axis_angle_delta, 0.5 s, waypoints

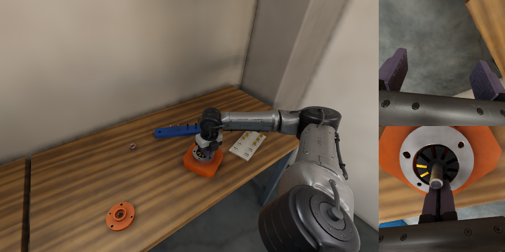R 239 -587 945, 0 0 -100, -75 -66 0, 3. L 517 82 1158, 0 0 -100, 0 -100 0, 94. Base. Head -75 40. Camera 182 -82 1517, 20 -74 -65, -97 -26 0

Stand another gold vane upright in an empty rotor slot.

right position: 0.0 0.0 -1.3; rotation: -0.65 -0.76 -0.04 0.1; gripper: 1.3
left position: 0.0 0.0 0.0
